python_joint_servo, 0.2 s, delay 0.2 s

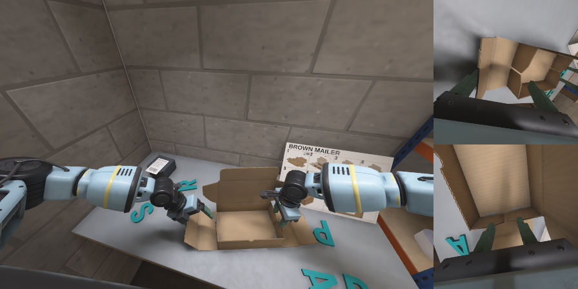R joints 96 38 -119 100 83 -59 -35, 426 -203 80, 2 2 -100, 99 17 2, 47. L joints 87 45 -114 111 80 -35 75, 378 115 85, 7 -49 -87, 13 -86 50, 101. Torso joints 519. Base. Camera 94 11 660, 81 9 -58, 11 -99 0
right.servo_j([1.672, 0.658, -2.082, 1.746, 1.448, -1.038, -0.618])
right.gripper.move(0.047)
left.servo_j([1.526, 0.783, -1.988, 1.938, 1.393, -0.617, 1.309])
left.gripper.move(0.101)
torso.move(0.519)
base.move(0.000, 0.000, 0.000)

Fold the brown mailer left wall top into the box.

right.servo_j([1.657, 0.652, -2.089, 1.730, 1.441, -1.029, -0.621])
right.gripper.move(0.048)
left.servo_j([1.594, 0.695, -1.957, 1.951, 1.400, -0.696, 1.417])
left.gripper.move(0.090)
